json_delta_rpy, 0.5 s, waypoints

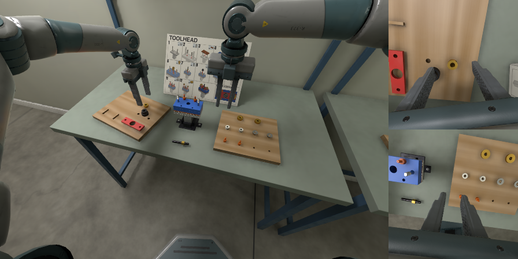R 579 -89 1032, 1 0 -100, -23 -97 0, 30. L 739 268 924, -1 0 -100, 97 -23 -1, 76. Base. Head 2 49. Camera 135 3 1400, 65 2 -76, 3 -100 0

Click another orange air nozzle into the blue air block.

{"right": {"position": {"x": -61.0, "y": -79.6, "z": -63.5}, "rotation": {"roll": -0.1, "pitch": 0.6, "yaw": 0.0}}, "left": {"position": {"x": 0.0, "y": -0.4, "z": 0.1}, "rotation": {"roll": 0.1, "pitch": 0.0, "yaw": 0.0}}}
